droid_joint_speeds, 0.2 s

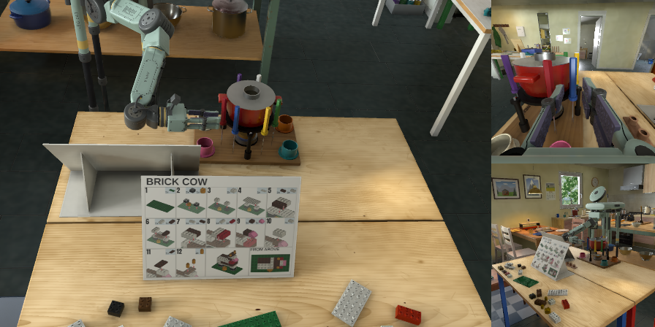R joints -44 105 122 68 140 105 -115, 819 414 187, -8 99 -7, 100 8 1, 32. Torso joints 591. Base. Camera 1950 341 1139, -69 12 -71, 8 99 9

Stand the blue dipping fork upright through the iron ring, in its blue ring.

[0.02, 0.19, -0.11, 0.12, -0.09, 0.13, 0.11, 0.43, 0.000, 0.000, 0.000, 0.00]
